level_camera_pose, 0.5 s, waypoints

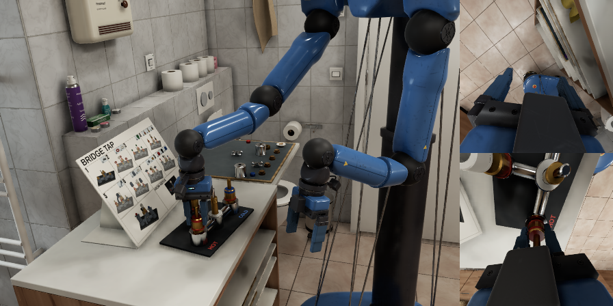R -130 580 1025, 0 100 0, 100 0 -9, 33. L 147 592 923, -18 98 -9, -44 0 90, 94. Base. Camera 1564, -2 36 93, 100 7 0
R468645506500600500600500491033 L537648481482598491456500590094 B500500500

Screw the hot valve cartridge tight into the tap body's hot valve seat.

R468645506500600500599500489049
